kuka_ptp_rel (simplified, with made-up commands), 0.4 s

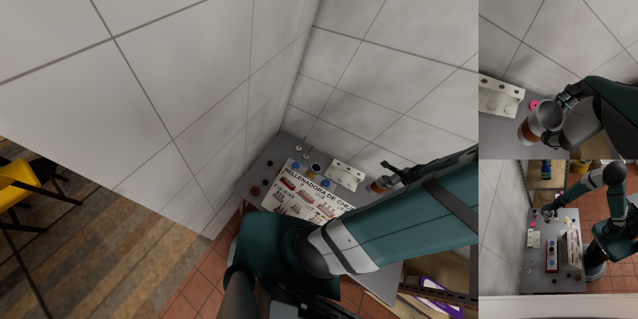R joints 48 19 126 -3 0, 400 -358 309, 0 -1 -100, 67 -74 1, 40, tips 14 20 124, 25 78 125, 6 72 124. Torso joints 755. Base. Camera 5 189 931, 49 12 -86, 24 -97 0

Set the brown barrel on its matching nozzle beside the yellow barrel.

PTP_REL {A1 -9.30, A2 -7.94, A3 5.50, A4 2.55, A5 0.10}
GRIP(25.7)
